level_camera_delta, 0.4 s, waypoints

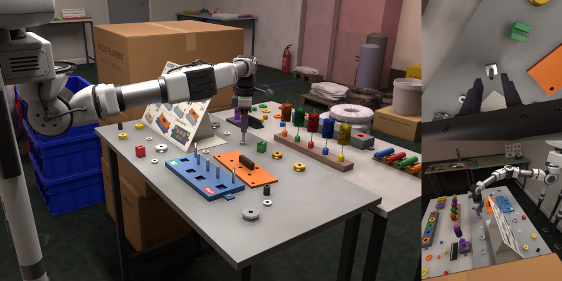R 119 482 1307, 0 100 0, -8 0 -100, 32. Base. Camera 550, 0 38 93, 100 0 0

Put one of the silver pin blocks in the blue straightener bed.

R501533501
